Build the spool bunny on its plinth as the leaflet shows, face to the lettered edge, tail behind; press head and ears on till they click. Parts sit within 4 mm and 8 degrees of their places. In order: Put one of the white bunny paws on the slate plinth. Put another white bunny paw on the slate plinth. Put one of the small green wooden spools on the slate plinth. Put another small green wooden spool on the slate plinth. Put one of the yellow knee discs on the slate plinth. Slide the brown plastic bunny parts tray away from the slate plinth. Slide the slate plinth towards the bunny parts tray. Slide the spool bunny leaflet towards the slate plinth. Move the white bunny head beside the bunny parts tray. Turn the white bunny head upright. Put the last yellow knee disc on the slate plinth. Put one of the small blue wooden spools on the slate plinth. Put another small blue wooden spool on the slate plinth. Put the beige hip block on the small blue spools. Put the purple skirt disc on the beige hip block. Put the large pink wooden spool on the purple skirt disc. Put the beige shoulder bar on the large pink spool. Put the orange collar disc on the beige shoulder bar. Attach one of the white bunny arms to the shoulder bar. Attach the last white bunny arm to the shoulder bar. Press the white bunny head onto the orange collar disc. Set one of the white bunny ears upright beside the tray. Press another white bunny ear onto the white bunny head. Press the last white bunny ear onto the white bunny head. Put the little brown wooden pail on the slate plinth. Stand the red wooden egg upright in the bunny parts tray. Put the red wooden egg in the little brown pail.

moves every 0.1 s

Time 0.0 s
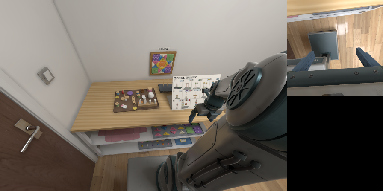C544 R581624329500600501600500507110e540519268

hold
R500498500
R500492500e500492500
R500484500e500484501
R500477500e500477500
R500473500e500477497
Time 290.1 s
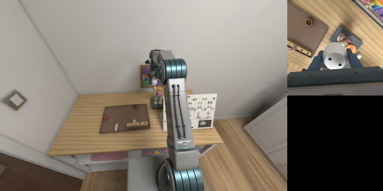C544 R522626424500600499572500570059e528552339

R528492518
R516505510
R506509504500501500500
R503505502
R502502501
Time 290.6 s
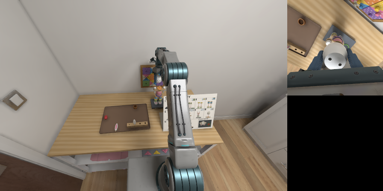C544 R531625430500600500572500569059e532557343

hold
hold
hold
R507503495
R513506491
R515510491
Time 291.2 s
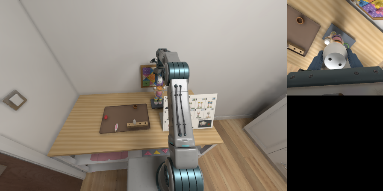C544 R533627428500600499572500569059e534555342

R510513494501500500500
R504515497
R501513499
R500510500
R500509500
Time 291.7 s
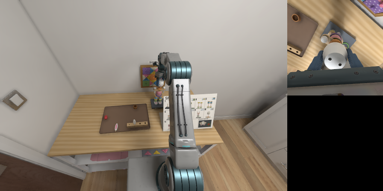C544 R536633427500600500572500569059e534555342

R500508500
R500507500
R500508500
R500509499
R500511499
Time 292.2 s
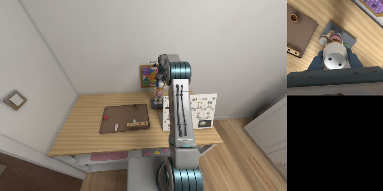C544 R536637427500600501572499569059e534556343

R500510500
R500511499
R500513499
hold
hold
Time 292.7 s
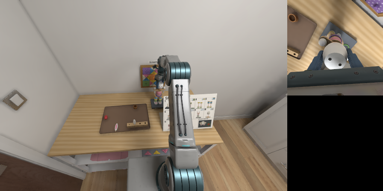C544 R536639427500600501572499569059e535556343

R500507499
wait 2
R500504499
R500501499
R500498499
R500496499
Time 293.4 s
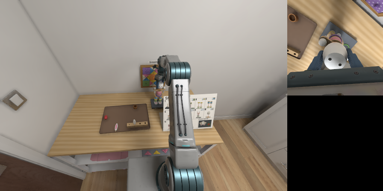C544 R536639427500600501572499569059e535556343

R500495500
hold
hold
hold
R500497500
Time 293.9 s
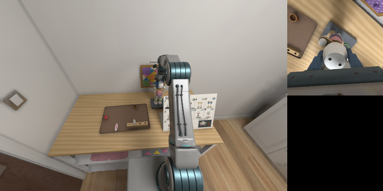C544 R536638427500600500572500569059e535556343

R500495500
hold
hold
hold
R500502499
R500504499
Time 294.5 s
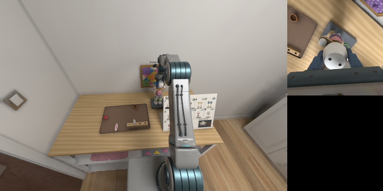C544 R536637427500600500572500569059e535556342

R500505500
R500504500500500500510
R500503500
hold
hold
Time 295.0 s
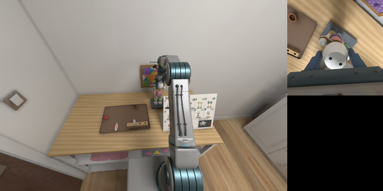C544 R536639427500600500573500569069e535556343

hold
hold
R500492500
R500483500
R500473500
R499468499
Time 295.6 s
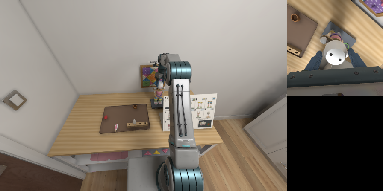C544 R536633427500600500572500569069e535555342

R493464495498502499500
R484465488496504497500
R472484479493506494500
R463509472491508493466
R459526469490509492500
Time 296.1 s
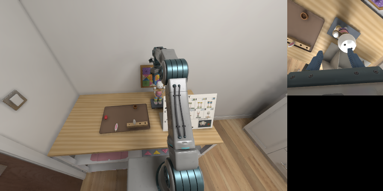C544 R528622421505600494577500564064e528551338

R460529469490509492500
R461529469490509493500
R461530469490509494500
R460530469490509494500
R459529469490509494500
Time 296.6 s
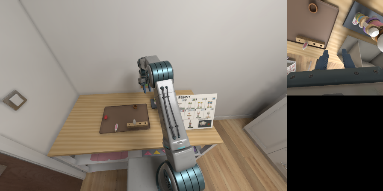C544 R506638404515595474587500550035e514555338

R459529469489509495500e472519505
R460529469489509495500
R459529469489509495500
R459528469489509496500
R459528469489509496500
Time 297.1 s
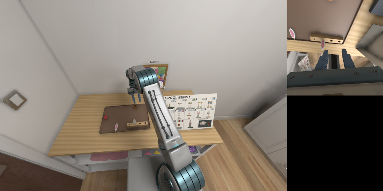C544 R485653388518587454593500536035e501565341

R459528470489509496500
R458529470489509497500
R458529470488509498500
R459528469488510498500
R458528469489510498500
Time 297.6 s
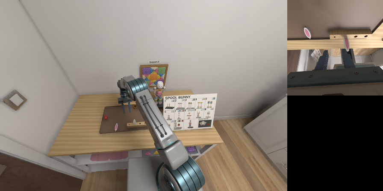C544 R464667373514575435598500521035e491580344

R458528470489509498500
R459528471489509499500
R461528473489509499500
R467526476490508500500
R478523484494505500500
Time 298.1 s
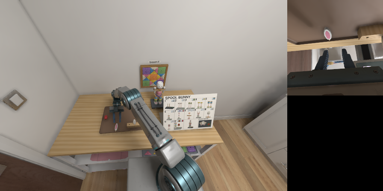C544 R446680360506562422600499507035e483598345

R490519492497502500500
R497513497
R499508499
R499503500
hold
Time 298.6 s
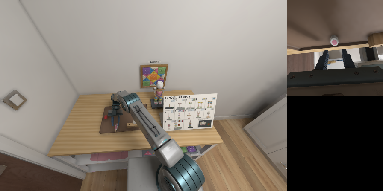C544 R442687357504559419600500504035e482605345

hold
R500500500500501500500
hold
hold
R501506501
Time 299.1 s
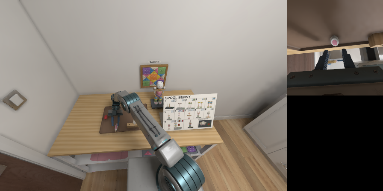C544 R441687357503559419600500503035e482604345

R501512501
R501515501
R501512501
R501507500
hold
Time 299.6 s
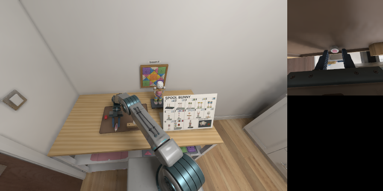C544 R442693358503559419600500503035e482610346

hold
R500500500500500500465
R500500500
hold
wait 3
R500491500
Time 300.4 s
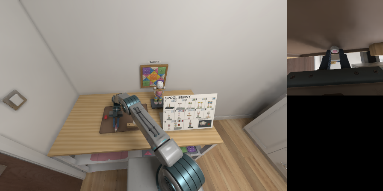C544 R442693358503559419600500503021e482610346

R500483500501500500500
R501478500505503501500
R504480500509506500500
R506485501513509500500
R507491501516510499500
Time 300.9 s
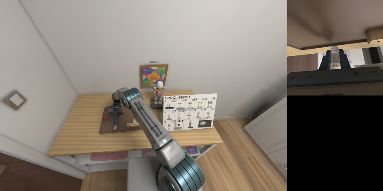C544 R443684357497567426600500496021e484592344

R507495502517510498500
R507495502516510497500
R507496502516510497500
R508496502516510497500e498463478
R508495502516510496500e497466476
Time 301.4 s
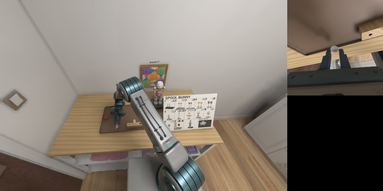C544 R446682358488585449598500478021e486571336

R508495502516510495500
R508495502516510495500
R509494502516510495500
R509494502515510494500
R510494502515510493500
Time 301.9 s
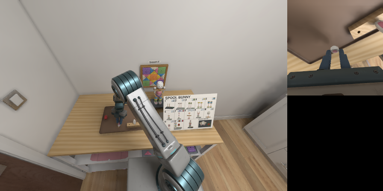C544 R451680359489596476592500461021e484557324

R509495502515510492500
R510494502515511492500
R510494502514511491500
R511493502514510491500
R511494501514510490500
